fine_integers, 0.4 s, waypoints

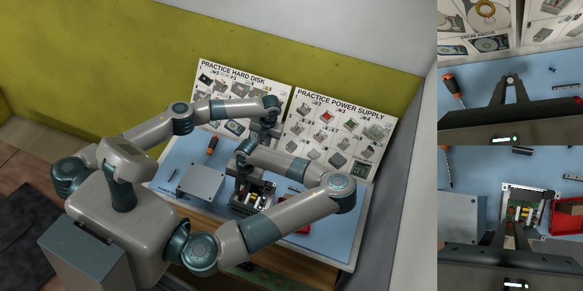R 473 -172 100, 0 0 -100, 13 -99 0, 21. L 718 -138 86, 0 0 -100, 14 -99 0, 21. Base. Camera -365 -507 1496, 55 29 -78, 51 -86 4
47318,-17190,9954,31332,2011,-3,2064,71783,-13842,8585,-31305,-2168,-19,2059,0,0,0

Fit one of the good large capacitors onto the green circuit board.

48016,-20207,17400,31291,2701,8,1503,67572,-14369,16421,-31319,-2162,-5,1484,-6,1,-3
